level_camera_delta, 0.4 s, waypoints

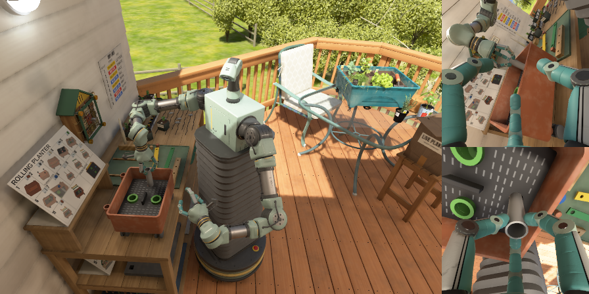R -383 956 1027, 1 100 1, 23 -1 97, 25, tips 0 -18 146, 18 11 146, -19 11 146. L -142 922 816, -49 0 87, 75 50 42, 67, tips 0 42 146, 36 -21 147, -36 -21 146. Base. Camera 1999, 0 61 79, 100 -1 0

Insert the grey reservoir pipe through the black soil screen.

R500500499501501500509t500495500i504503501m495503500 L499500500499501501501i499500500m500500500 B500500500
